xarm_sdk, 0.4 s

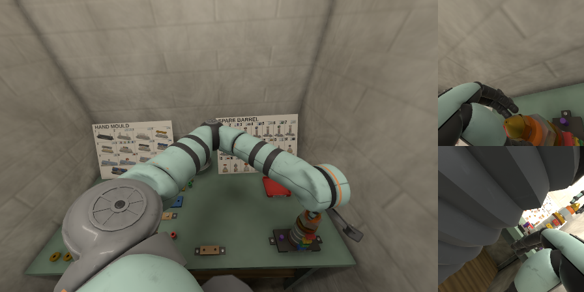R 155 -175 13, 24 27 -93, 51 78 36, 81, tips 13 -10 103, 18 89 104, 3 90 105. L 417 35 222, -3 -2 -100, -99 10 3, 40, tips 13 -13 105, 20 -66 106, 6 -66 106. Base. Head 45 36. Camera 90 62 638, 53 57 -63, 70 -71 -5
right.set_servo_cartesian([154.7, -175.2, 12.7, 158.9, 2.8, 145.8])
right.set_gripper_position(850)
right.move_thumb(12.7, -10.4, 103.3)
right.move_index(17.8, 89.0, 104.3)
right.move_middle(3.4, 89.6, 105.3)
left.set_servo_cartesian([417.4, 35.3, 221.5, 178.6, -1.1, -95.7])
left.set_gripper_position(422)
left.move_thumb(12.7, -13.3, 104.7)
left.move_index(20.3, -65.7, 105.5)
left.move_middle(5.8, -66.0, 105.5)
base.move(0.0, 0.0, 0.0)
head.move(44.9, 36.0)

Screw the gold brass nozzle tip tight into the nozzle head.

right.set_servo_cartesian([154.9, -176.2, 12.3, 158.8, 2.8, 145.8])
right.move_thumb(12.6, -10.3, 103.3)
left.set_servo_cartesian([419.7, 34.8, 223.2, 179.8, -0.1, -73.0])
left.move_thumb(12.6, -13.4, 104.7)
head.move(44.8, 36.0)
